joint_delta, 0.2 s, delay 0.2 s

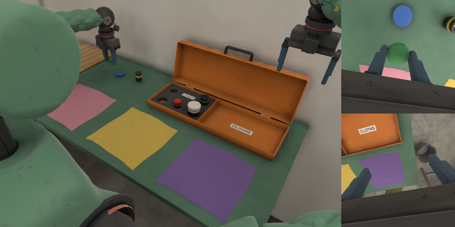R joints 115 51 -96 105 -72 99 -126, 732 -265 339, 0 0 -100, 0 -100 0, 110. L joints 96 69 -97 95 92 -88 25, 770 558 104, 0 0 -100, 0 -100 0, 40. Torso joints 543. Camera -16 -333 714, 64 44 -63, 57 -82 1

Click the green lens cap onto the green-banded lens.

R502499501499502502500500 L511447487532509509584493 T497
